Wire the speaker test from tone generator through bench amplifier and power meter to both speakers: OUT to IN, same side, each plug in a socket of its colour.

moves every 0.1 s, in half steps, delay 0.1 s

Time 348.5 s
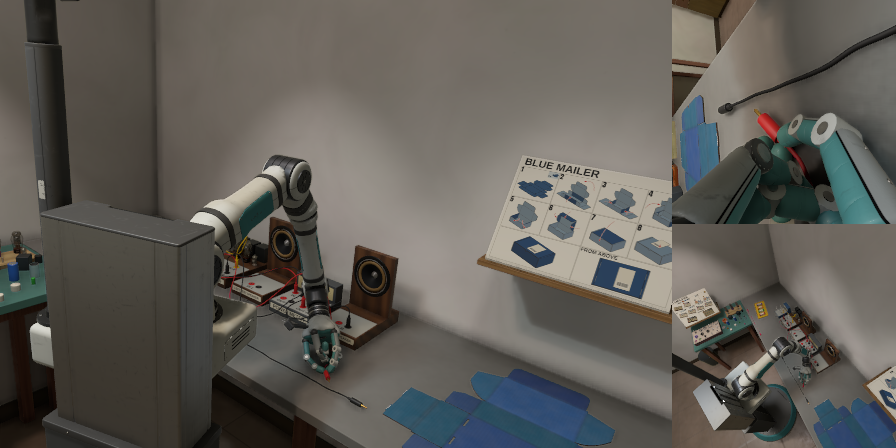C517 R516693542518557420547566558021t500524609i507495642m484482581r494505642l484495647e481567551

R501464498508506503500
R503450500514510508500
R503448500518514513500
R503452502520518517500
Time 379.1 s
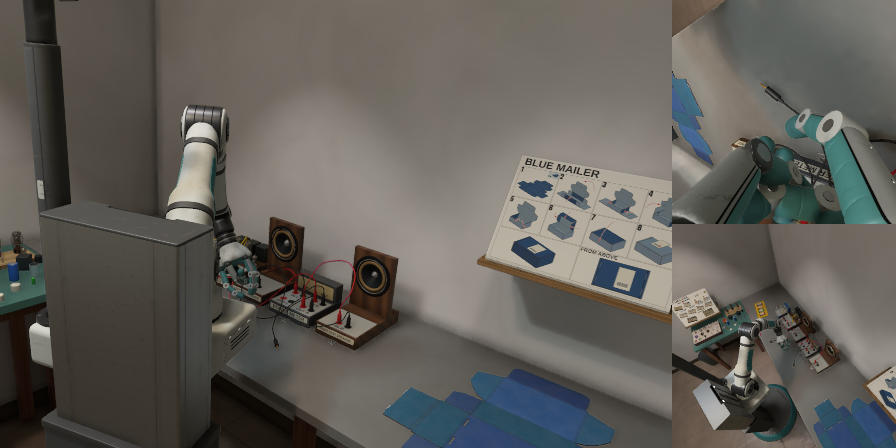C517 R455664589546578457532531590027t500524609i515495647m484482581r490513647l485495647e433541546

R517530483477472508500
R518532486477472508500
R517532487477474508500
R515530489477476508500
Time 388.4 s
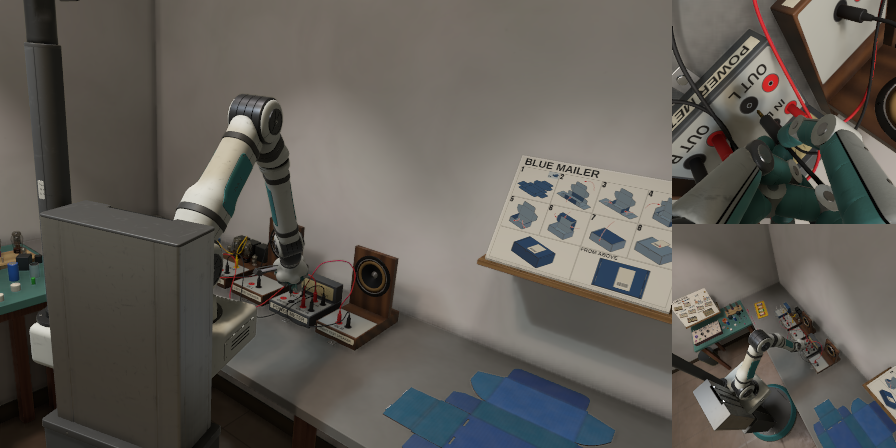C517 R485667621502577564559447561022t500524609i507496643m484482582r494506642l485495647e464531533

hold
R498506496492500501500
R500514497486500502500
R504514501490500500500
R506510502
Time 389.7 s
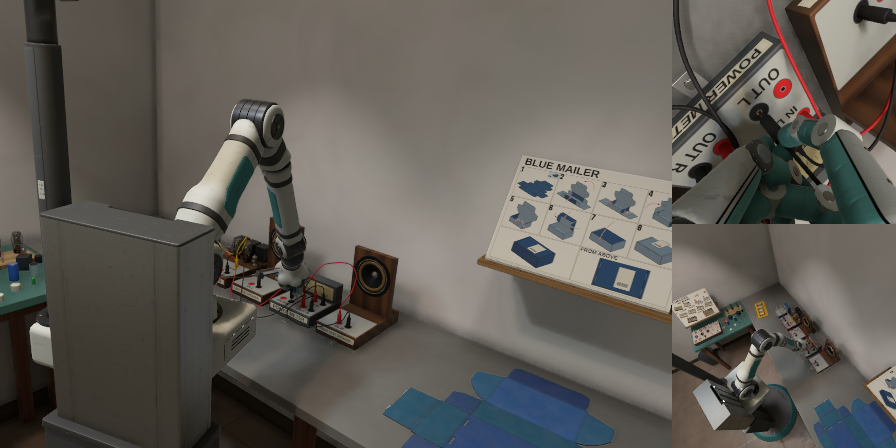C517 R485672621502581559559452565022t500524609i507496643m484482581r494506642l485495647e465534536

R501500498
R500504497
R501510496
R502514494
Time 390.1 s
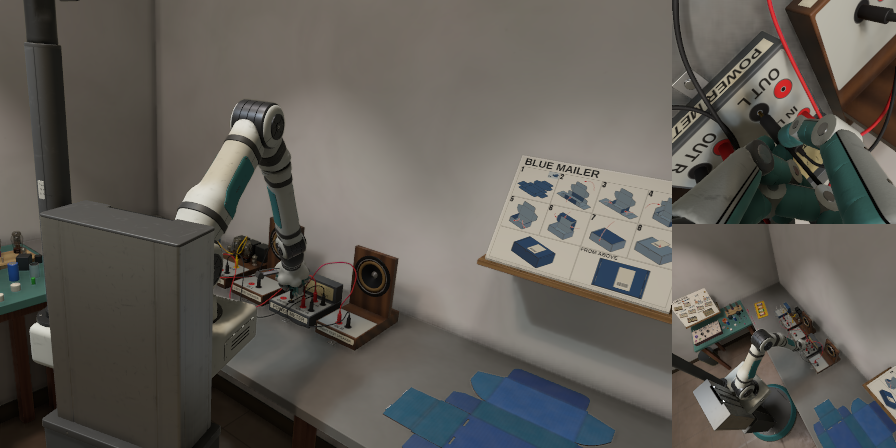C517 R485673621502581559559452565022t500524609i508496643m484482582r494506642l485495647e465535536

R502518494
R502518494
R500520493
R500522493
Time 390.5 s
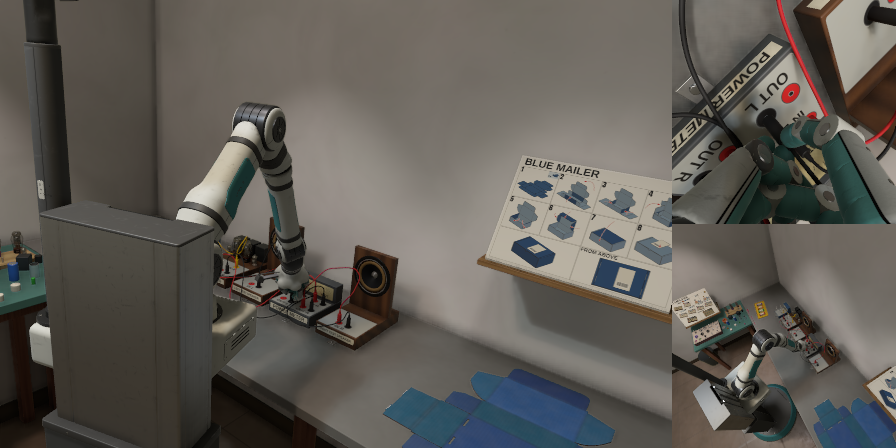C517 R486676621502581559559452565022t500524609i509498643m484482581r495508642l485495647e466537538

R501522491
R500526490
R500528493
R500528493
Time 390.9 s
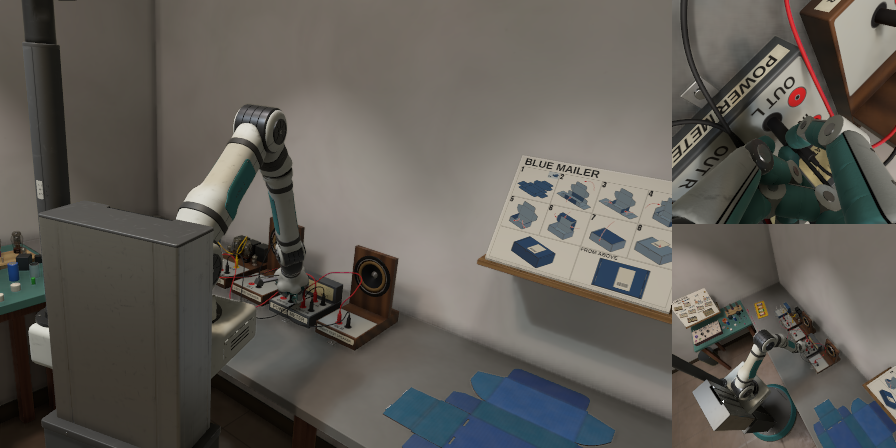C517 R486677620502580560559451564023t500524609i512501643m484482582r498511643l485495647e466537538

hold
hold
hold
hold
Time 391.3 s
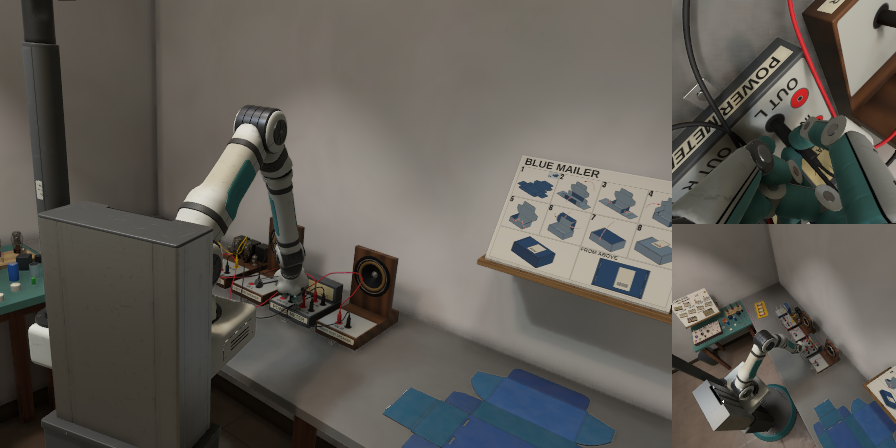C517 R486677620502580561559450564024t500524609i513503643m484482581r499512642l485495647e467538538

R501522498
R500516500
R500508503
R501502506
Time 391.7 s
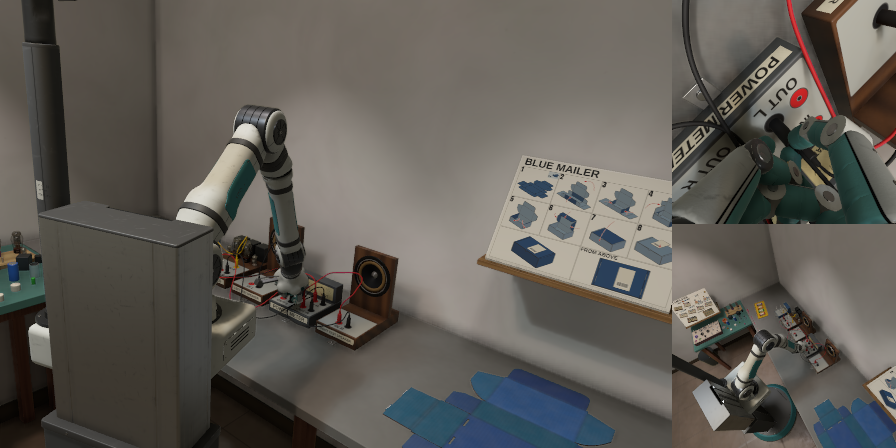C517 R485677620502580560559451564024t500524609i512502643m484482581r498511642l485495647e466538538

R501496506
R500492503
R502492501
Ri489506493r509492493
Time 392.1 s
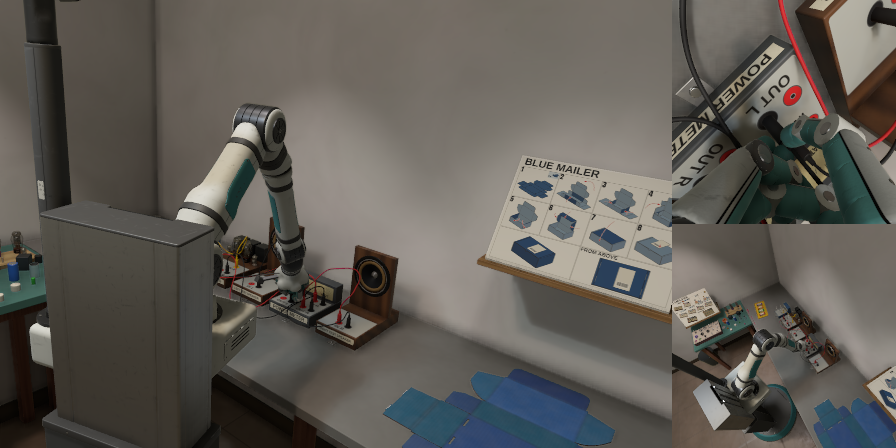C517 R486676621502581559559452565022t500524609i509496643m484482582r494506642l485495647e466537538

R501494498i490507493
Rr510494493
hold
hold
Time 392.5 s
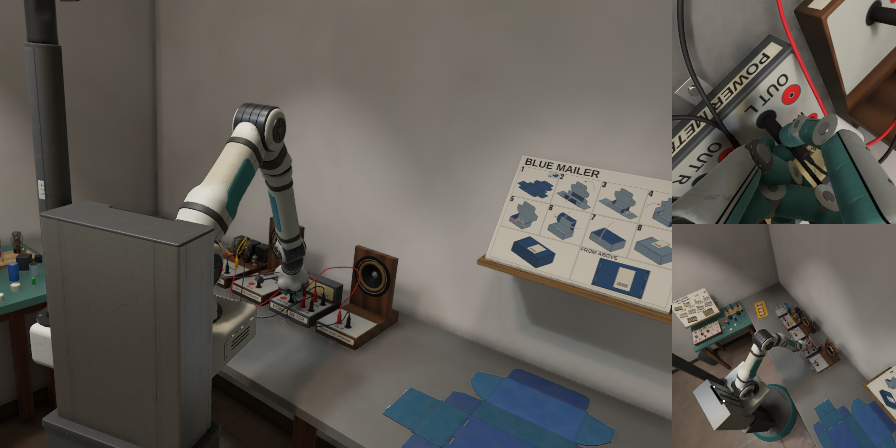C517 R486676621502581558559452565021t500524610i508496643m484481581r494506642l485495647e466536537

Ri503500499r498504500
Ri506498500r496505500
Ri506498500
Ri506498500r496505500
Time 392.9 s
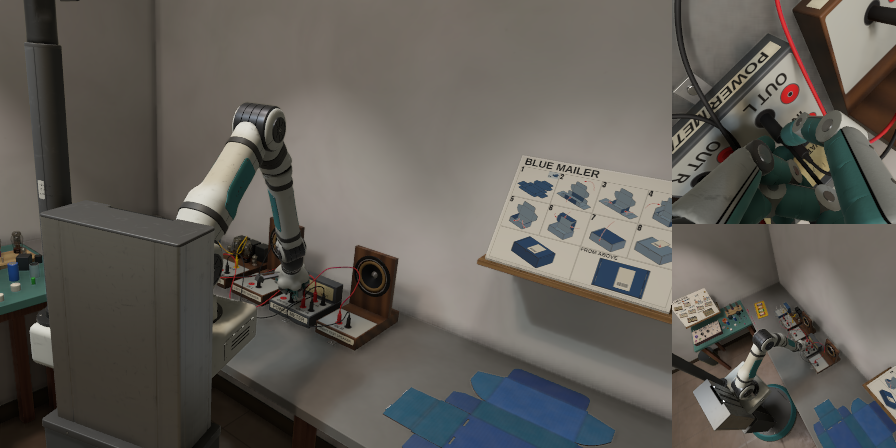C517 R486675621502581559559452565024t500524609i511495642m484482582r492509642l485495647e465536537

Ri505499502r497505503
Ri502500503r499503504
Ri499501502r501500502
Ri498501502r501499502
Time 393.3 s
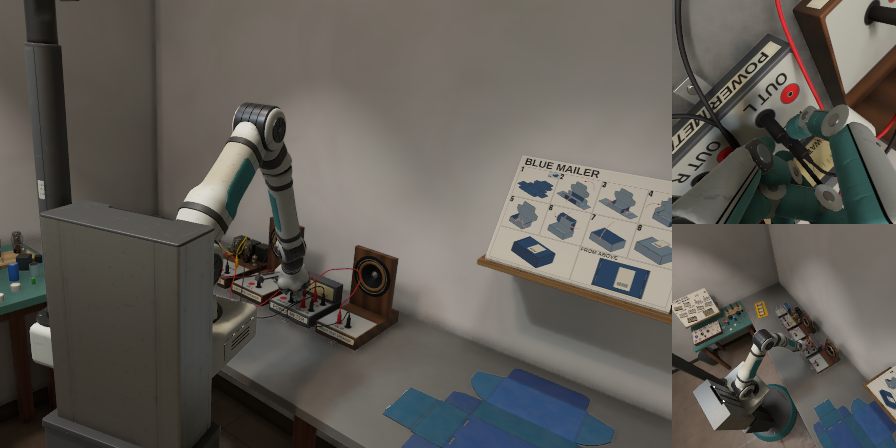C517 R486675621502581559559452565028t500524610i516494645m484481581r489514645l485495647e465536537

Ri499501501
hold
Ri500500501
hold
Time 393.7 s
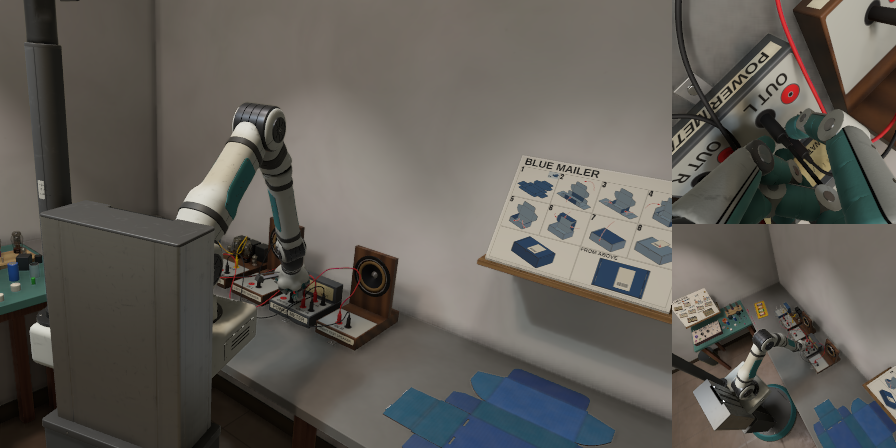C517 R486675621502581559559452565027t500524609i516495646m484482582r490513646l485495647e465536537

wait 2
R500494490
R500488480500502503500
R495474469498500506500
R491460464499496509500
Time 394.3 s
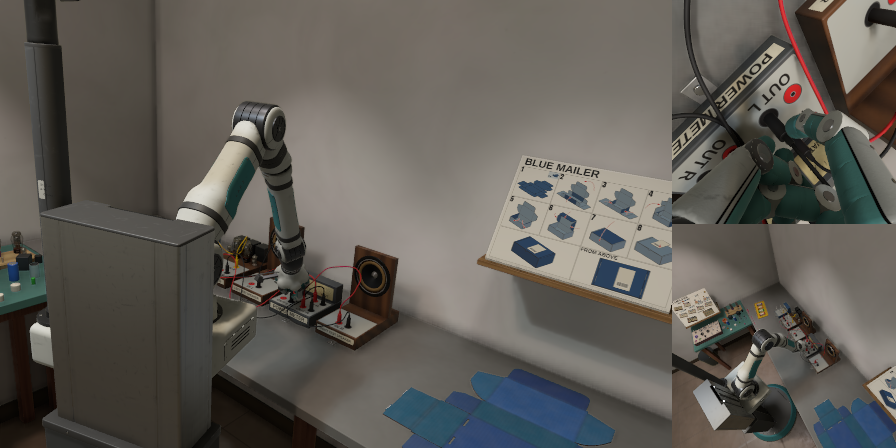C517 R485674619501581558560453564027t500524610i515495647m484481581r490513646l485495647e465533534

R486452468497494510500
R483452473496492512500
R479454478493490513500
R475458480490488510500
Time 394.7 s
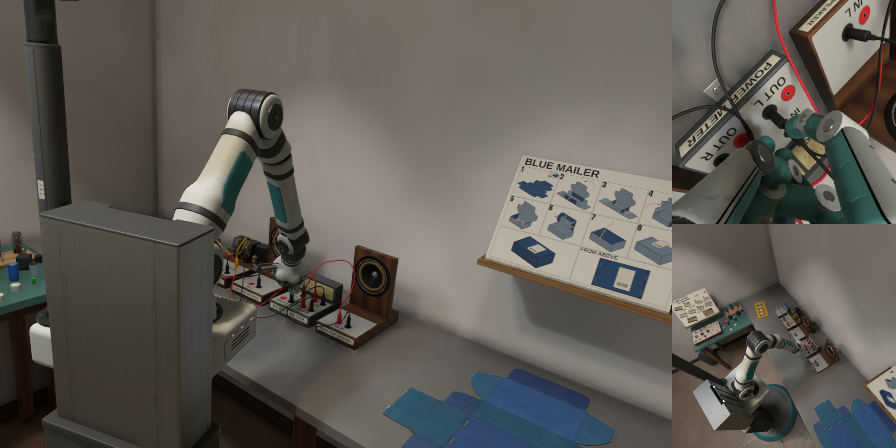C517 R482664612492582556560459569027t500524609i515495647m484482582r490513646l485495647e464526526

R474460481487486508500
R474462481484486506500
R470466481480484500500
R462472480478484497500
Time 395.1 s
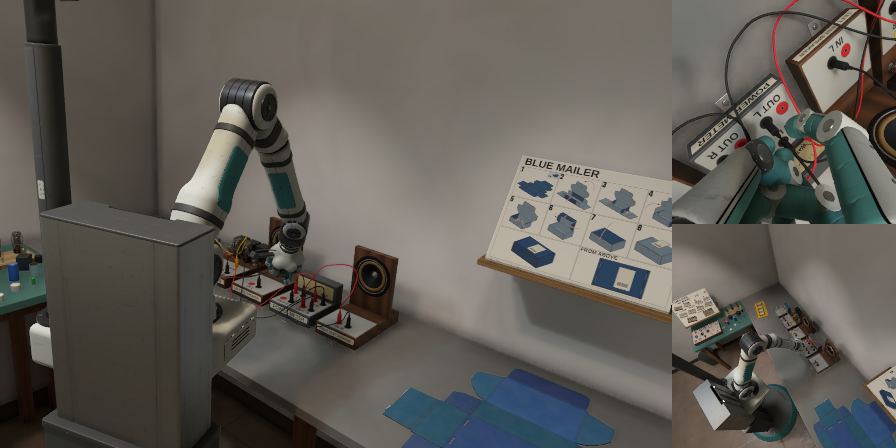C517 R476656608483587546555469578027t500524610i515495647m484481581r490513646l485495647e460522520

R459480478475484490500
R456486479474484484500
R456490479474484479500
R456492479476484475500
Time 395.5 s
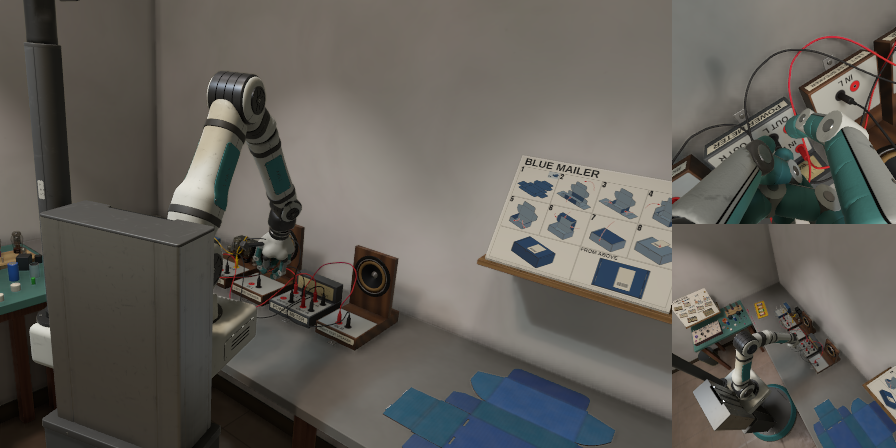C517 R466652604486595528542480588027t500524609i515495647m484482582r490513646l485495647e453519518

R458494480480484473500
R458494480484484471500
R460496481488486469500
R464496482490486469500
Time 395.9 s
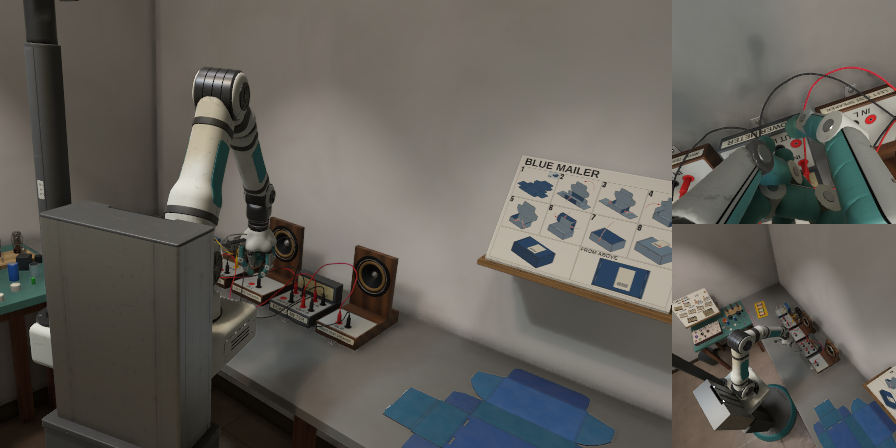C517 R458651600502599514529486594027t500524609i515495647m484482581r490513646l485495647e447518518

R470496483495488472500
R480498486497490480500
R489498492498494489500
hold
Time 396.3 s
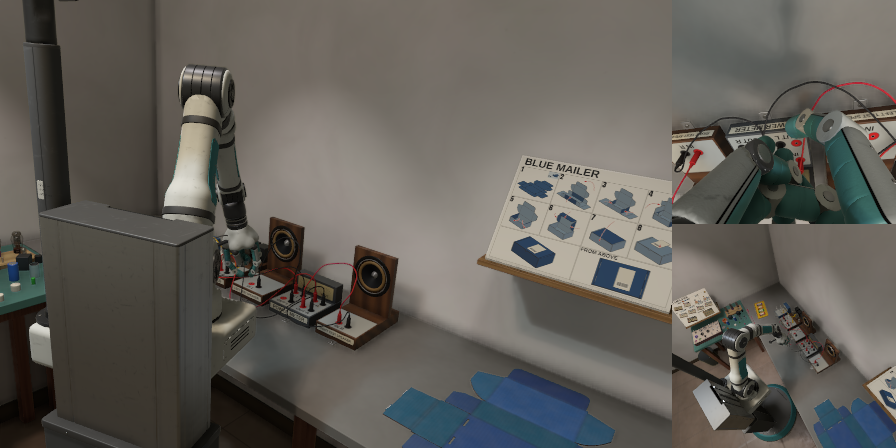C517 R452651597521597511517486597027t500524609i515495647m484482582r490513646l485495647e440518518

hold
R502498497500500500500
hold
hold
B500502500
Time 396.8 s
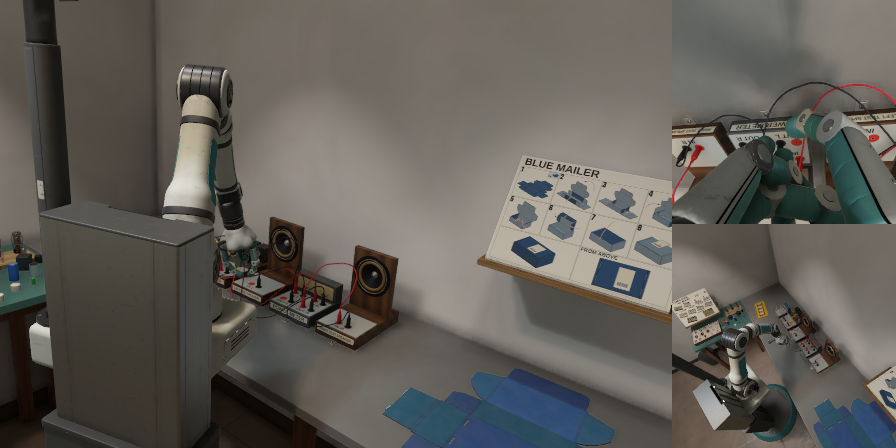C517 R451651597522597511517486598027t500524609i515495647m484482581r490513646l485495647e440518518

B501508500
B503518500
B505529500
B506538500
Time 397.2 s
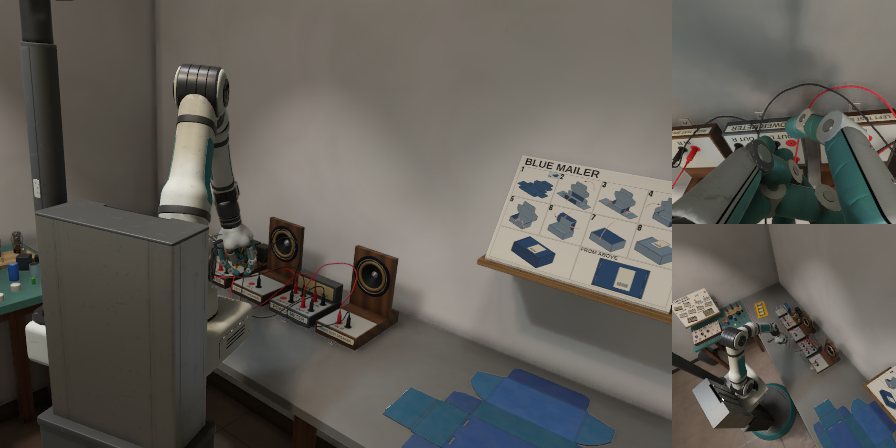C517 R448651599522597511517485598027t500524609i515495647m484482582r490513646l485495647e437518519

B507546500
B508553500
B510559500
B510563499
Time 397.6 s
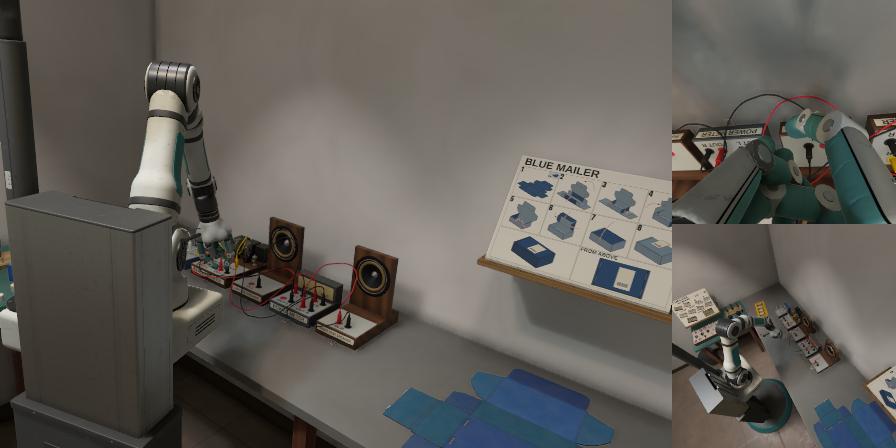C517 R428651609522597511517485598027t500524609i515495647m484482581r490513646l485495647e420518528

B510565499
B511567500
B511567500
B510565500
